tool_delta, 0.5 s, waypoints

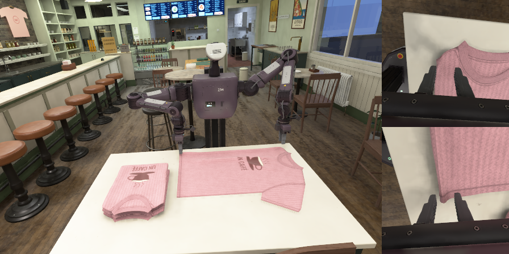R -111 706 1186, 0 100 -7, 1 -7 -100, 31. L 524 681 1191, 1 100 -4, 1 -4 -100, 32. Base. Camera 752, -3 42 91, 100 7 0

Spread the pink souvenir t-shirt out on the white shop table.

R500522496501500500500 L499524497501500500500 B500500500
